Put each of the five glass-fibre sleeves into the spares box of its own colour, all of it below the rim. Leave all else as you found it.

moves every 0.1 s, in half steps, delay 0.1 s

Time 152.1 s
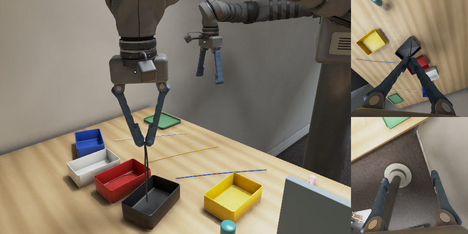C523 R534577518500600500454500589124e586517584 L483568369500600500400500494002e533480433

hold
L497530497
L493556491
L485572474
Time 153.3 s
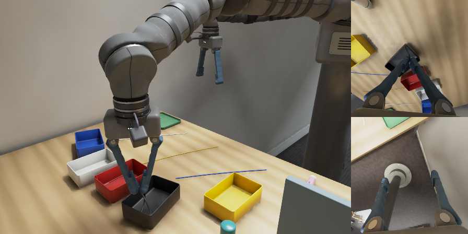C523 R534577518500600500454500589124e586517584 L480593364500600500400500494002e531500424

L542570562
L536552556e492498557
L529534544500500500518
L517518528
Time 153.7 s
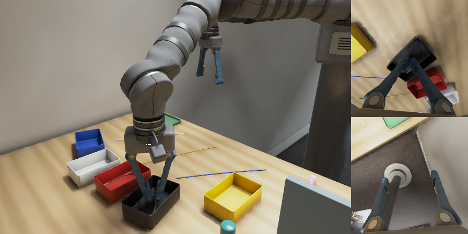C523 R534577518500600500454500589124e586517584 L486606374500600500400500494002e529502435

hold
hold
L502500501
hold
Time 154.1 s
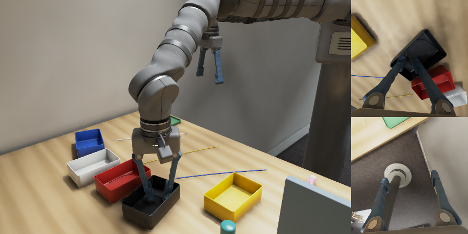C523 R534577518500600500454500589124e586517584 L488608378499600500400499494020e529501438

hold
hold
L500486500
L500470500
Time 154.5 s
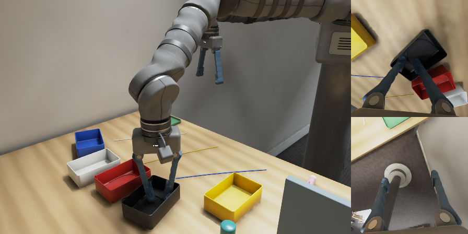C523 R534577518500600500454500589124e586517584 L488608378500600500400500494020e529501438

L501448503
L501434507500500500512
L504424521500498500500
L511422537501494498500
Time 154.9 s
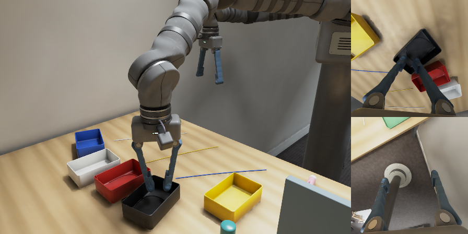C523 R534577518500600500454500589124e586517584 L488598379499600500400499493020e529494441

L519434560501490498500e511436563
L525450577499486497500e514440577
L531470599499484497500
L534486613501480498500
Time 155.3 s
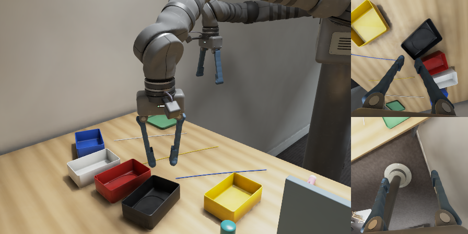C523 R534577518500600500454500589124e586517584 L491589388499600500401499488032e530486449

L537498623501480498500
L538506624501478498500
L537514621501480498500
L537524616501480498500e531490588
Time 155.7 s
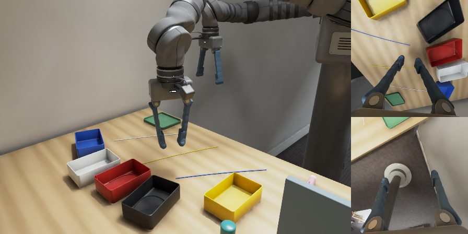C523 R534577518500600500454500589124e586517584 L497589408500600500403500476032e534480467

L532532602501482498500
L528534585501484498500
L519534564
L515530547501492498500
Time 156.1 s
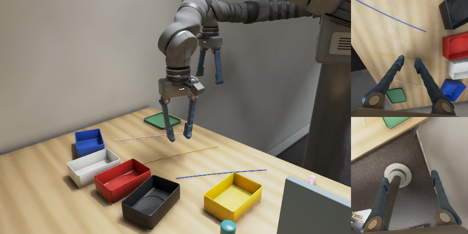C523 R534577518500600500454500589124e586517584 L502594425500600500406500466032e539480481

L507520526
hold
L501504503
hold
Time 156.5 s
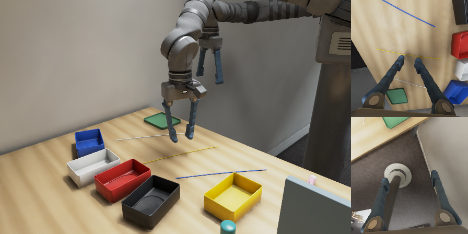C523 R534577518500600500454500589124e586517584 L503597429501600500407501464032e540482485

hold
L501520503502500501500
L500542504501498503500
L501560507
L500564504
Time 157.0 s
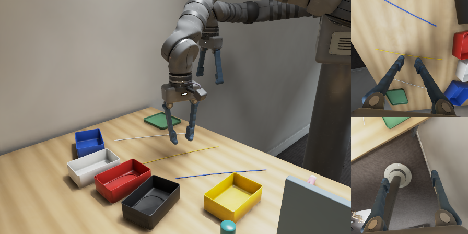C523 R534577518500600500454500589124e586517584 L503601430500600500407500464032e539485485

L500556504
L499546502
L500534500
L500524500
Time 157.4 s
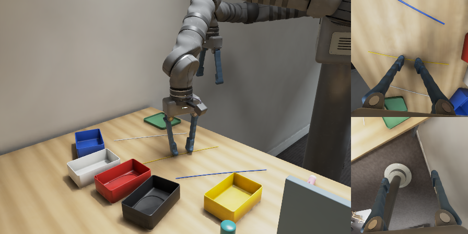C523 R534577518500600500454500589124e586517584 L503609430500600500407500463032e537490484

L500524500
L500524500500500500490
L500524500500500500490
L500526500500500500490
L502524501503500499490
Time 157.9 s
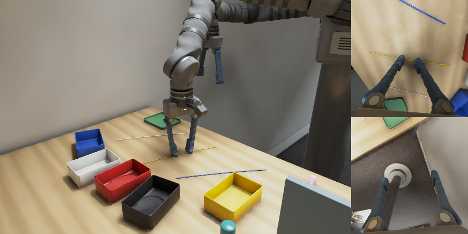C523 R534577518500600500454500589124e586517584 L503609430499600500407499463029e537490484

L504522502503500499490
L504522502501500498490
L504518502501500498493
L504518502501500498494
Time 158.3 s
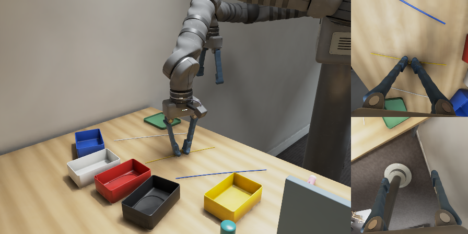C523 R534577518500600500454500589124e586517584 L503610430499600500407499463011e537491484

hold
L504514502
L504510502
L504498502e501492498
L504484502500500500500e504480500
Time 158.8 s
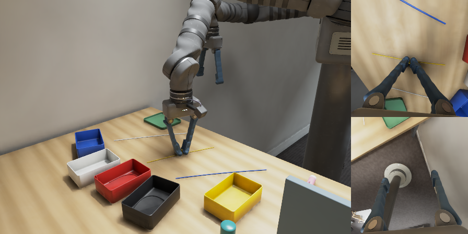C523 R534577518500600500454500589124e586517584 L503610430500600500407500463003e537490484

L502460501
L500434500
L499412502
L499406502
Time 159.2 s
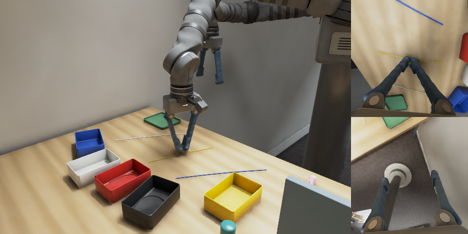C523 R534577518500600500454500589124e586517584 L503603430499600500407499463003e539484485

L500410500
L500424500
L501452498
L500476500
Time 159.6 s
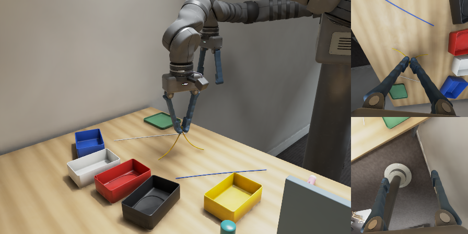C523 R534577518500600500454500589124e586517584 L503590430499600500407499463003e542477486

hold
hold
hold
L500500500
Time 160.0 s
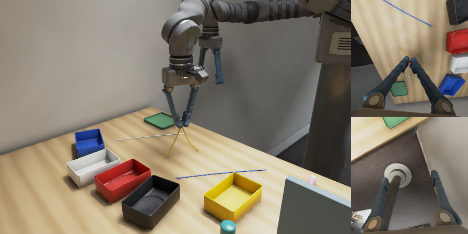C523 R534577518500600500454500589124e586517584 L503587430500600500407500463003e543475487

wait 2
L504488491500502500500
L508474481500506500500
L514456465500510500500e504466480
L520444452500516500500
L529436430501520498500
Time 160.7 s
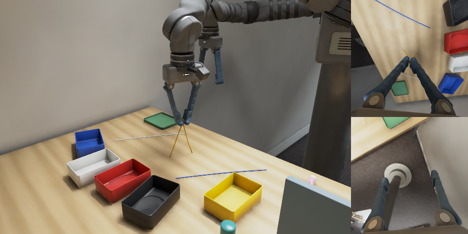C523 R534577518500600500454500589124e586517584 L504584428499600500406500465003e544473486

L535434413501524498500
L542442396501528498500
L546456387498530499500
L550470378498530499500e483478415
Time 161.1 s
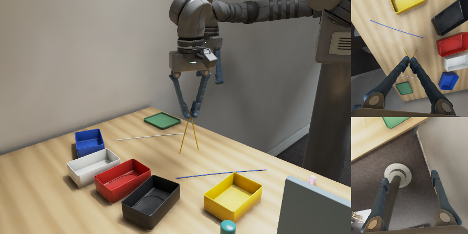C523 R534577518500600500454500589124e586517584 L510573415500600501403500478003e544465478

L552484372498530499500
L552490366500532500500
L553494368498532499500
L549494380498528499500
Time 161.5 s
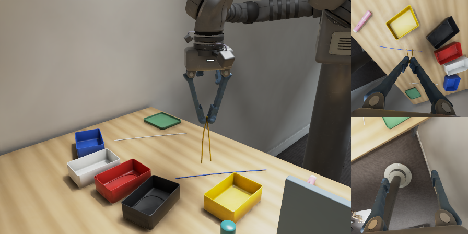C523 R534577518500600500454500589124e586517584 L518569394500600501400500495003e541462463

L541494398498524499500
L532496420498520499500
L524496441498514499500e500498448
L514498465e502496468
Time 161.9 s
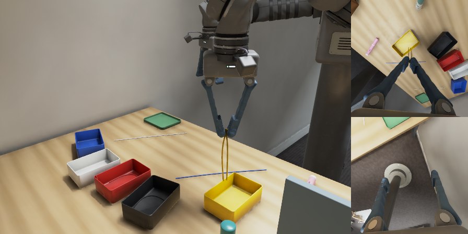C523 R534577518500600500454500589124e586517584 L526568376500600501401500510003e539463448

L507498483500504500500e502496484
hold
hold
L500500500498500499500
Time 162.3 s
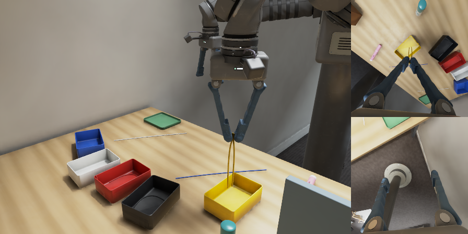C523 R534577518500600500454500589124e586517584 L528568372500600501401500514003e539462444

hold
hold
hold
hold
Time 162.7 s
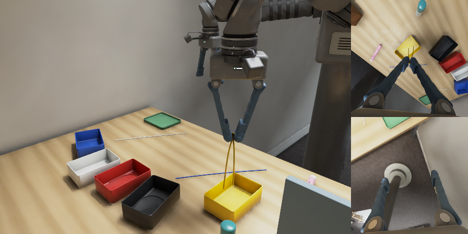C523 R534577518500600500454500589124e586517584 L528568372501600500401501514003e539463444

hold
hold
L499530497
L494558493499500502500
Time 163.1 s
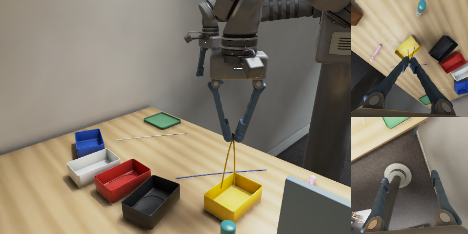C523 R534577518500600500454500589124e586517584 L528568372501600500401501514003e539463444

L480572479
L466566467
L463562463
L471564471
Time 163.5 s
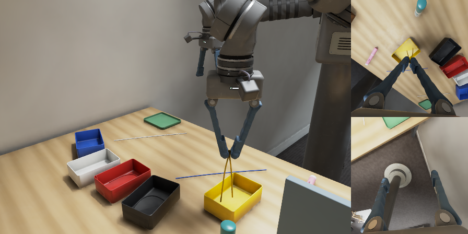C523 R534577518500600500454500589124e586517584 L525577369500600500401500514003e536469440

L491576490e487544469
L510586508
L530594527
L541592536
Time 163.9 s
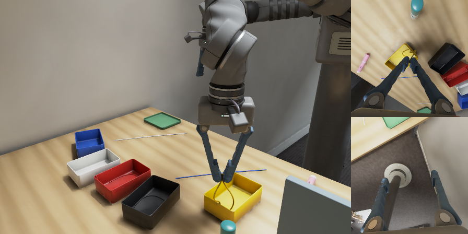C523 R534577518500600500454500589124e586517584 L523592367500600500401500514003e533479435

L553582545
L555570546
L549552544
L538534533500500500517
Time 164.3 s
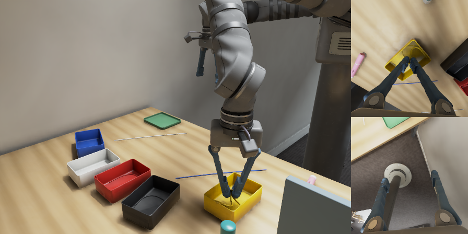C523 R534577518500600500454500589124e586517584 L530604373500600499401500514003e532483436

L524518521
hold
hold
hold
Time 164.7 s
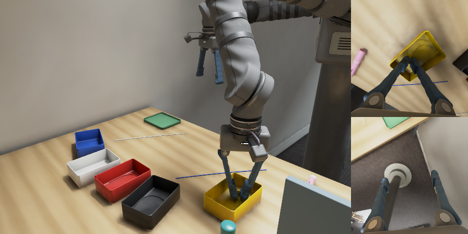C523 R534577518500600500454500589124e586517584 L535608377500600499401500514020e531484437

hold
hold
hold
L500484500
L499466502
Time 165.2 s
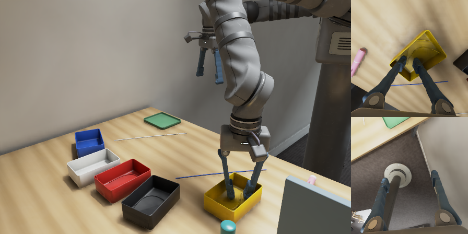C523 R534577518500600500454500589124e586517584 L535608377500600499401500514020e531484437

L498444506502498501500
L496432516502496501512
L492424529500490500500e517440544
L490426552501486498500
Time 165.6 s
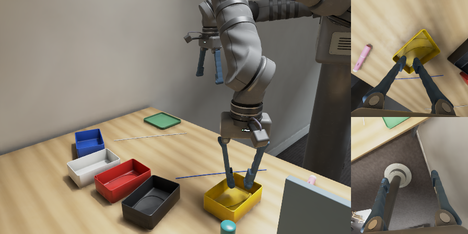C523 R534577518500600500454500589124e586517584 L534599379499600500401499513020e533479439

L485448574501478498500
L482476588501474498500
L480504591503472499500
L482522588502474501500
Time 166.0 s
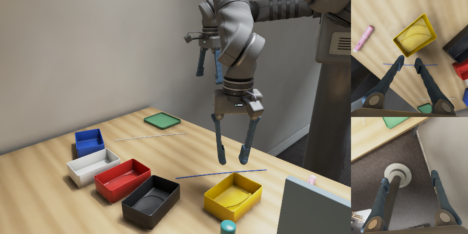C523 R534577518500600500454500589124e586517584 L531592393500600500400500499032e536470454

L486532572502480501500
L489532554500486500500
L494522532
hold
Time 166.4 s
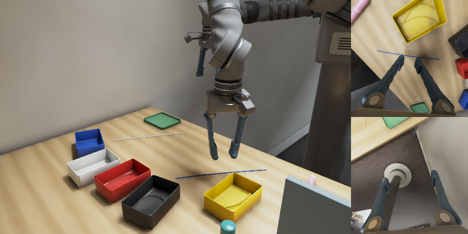C523 R534577518500600500454500589124e586517584 L529596402500600500401500489032e536471460

L500504504502498501500
hold
hold
hold
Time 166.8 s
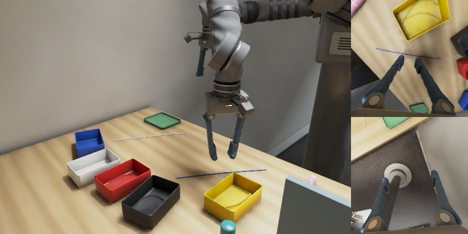C523 R534577518500600500454500589124e586517584 L529597403500600501401500488032e536472461

L500520500
L500540500498500499500
L500558500
L500562500
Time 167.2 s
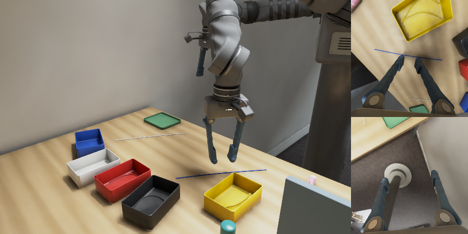C523 R534577518500600500454500589124e586517584 L529601403500600500401500488032e535474460

L500556500e484538481
L500548500500500500500
L500534500
L497522501
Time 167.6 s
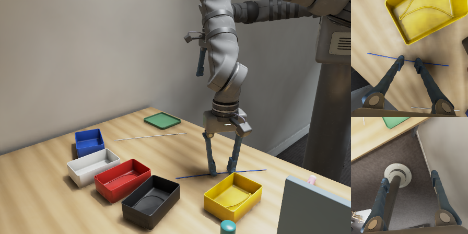C523 R534577518500600500454500589124e586517584 L529609403500600500401500488032e532481458

L497524501
L497524501500500500490
L497524501500500500490
L498524499500500500490
hold
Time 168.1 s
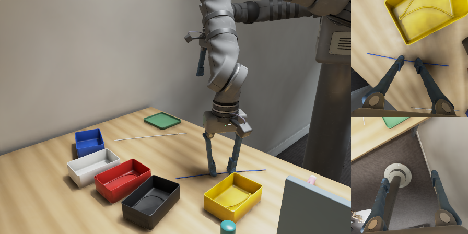C523 R534577518500600500454500589124e586517584 L529609403500600500401499488024e532481457

L502522501501500498490
L502520501501500498490
L502520501501500498490
L502518501501500498490
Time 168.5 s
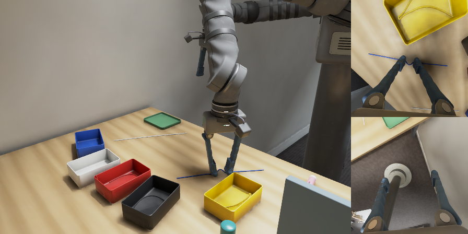C523 R534577518500600500454500589124e586517584 L529610403500600500401500488023e532481457

L504518502501500498490
L504514502500500500493
L504510502500500500493
L502500501500500500493
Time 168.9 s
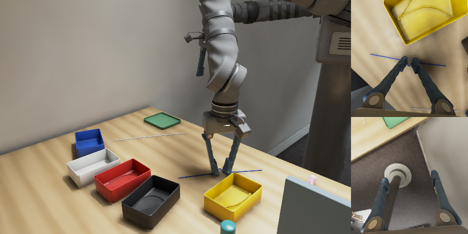C523 R534577518500600500454500589124e586517584 L529610403500600500401500488013e532481457

L502484501
L502460501
L500434500
L500414500500500500495
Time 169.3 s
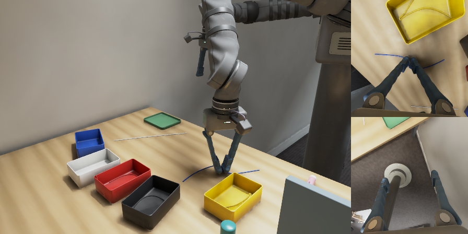C523 R534577518500600500454500589124e586517584 L529605403500600500401500488003e534477459

L502408501
L500412500
L502424501501500498500
L500450500
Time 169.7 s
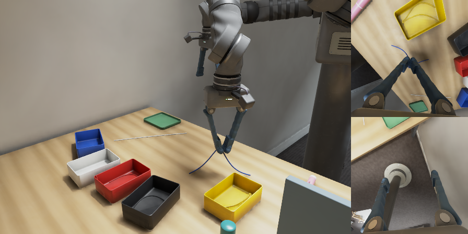C523 R534577518500600500454500589124e586517584 L529590403500600500401500488000e538467463

hold
hold
hold
hold
L492488503499504502500
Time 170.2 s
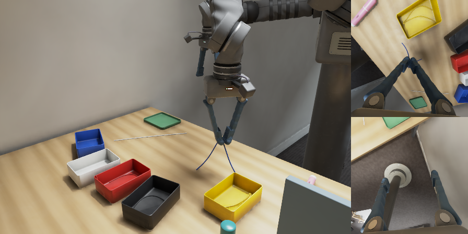C523 R534577518500600500454500589124e586517584 L529587403500600500401500488000e539466464

L482474508498508504500
L469456513499514508500e523466518
L458442519498520510500e531460525
L439434527495524511500e534458533
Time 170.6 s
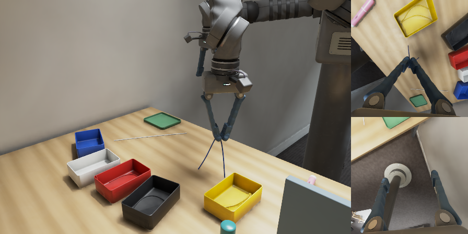C523 R534577518500600500454500589124e586517584 L527583404498600499400498491000e541463466

L421430535495528513500e535466542
L405440541495530513500e529478544
L395452546494530515500e520492541
L386470551493528512500e509508536
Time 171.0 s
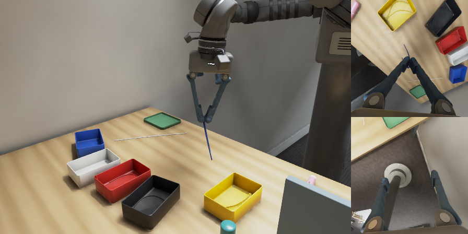C523 R534577518500600500454500589124e586517584 L515573409491600498401491506000e546457472

L379484554493526512500e500520532
L376492555493526512500e493528527
L373496557493524512500e488534523
L373496557492524514500e487536521
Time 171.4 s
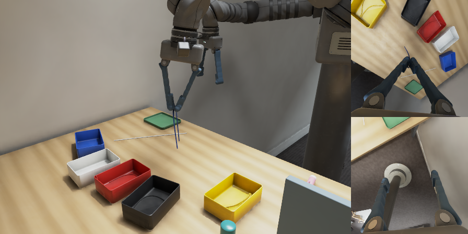C523 R534577518500600500454500589124e586517584 L495569417484599495404486522000e547460478

L373498558492524514500e484540517
L373498557490524513500e482544512
L373498557491524511500
L373496557491524511500
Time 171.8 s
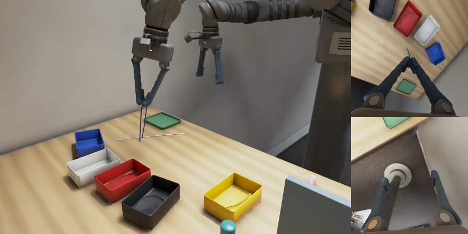C523 R534577518500600500454500589124e586517584 L472568428476597493410481538000e543469481

L373496557490524513500
L373496557490524513500
L376496555488524513500e472560484
L386498551489522511500
